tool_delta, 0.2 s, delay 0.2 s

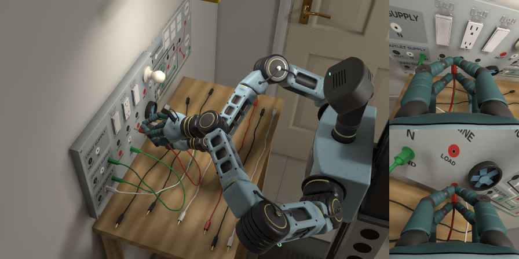R -111 1056 1018, -80 31 51, 27 -57 77, 0, tips 19 -5 132, 19 7 132, -19 8 132, -19 -10 132. L -129 894 881, -82 43 38, 34 -17 93, 0, tips 19 5 131, 19 -7 131, -19 -9 131, -19 10 132. Base. Camera 1169, 0 71 70, 100 0 0

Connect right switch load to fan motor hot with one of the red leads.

R498500504500500500500t500507497i500490496m500491496r500508497 L500501500t500496498i500506497m500508497r500490496 B500500500
